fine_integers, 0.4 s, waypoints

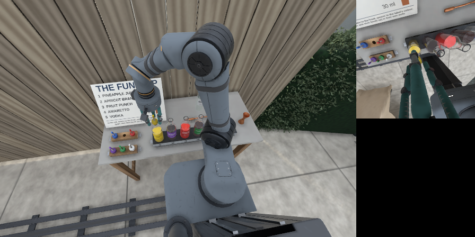R 389 222 255, 0 0 -100, 50 -87 0, 46. Camera 9 158 839, 54 -8 -84, -15 -99 0
38932,22181,25487,-30314,-8139,-63,4594

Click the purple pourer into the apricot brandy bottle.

38638,22792,27778,-30313,-8133,-73,4596
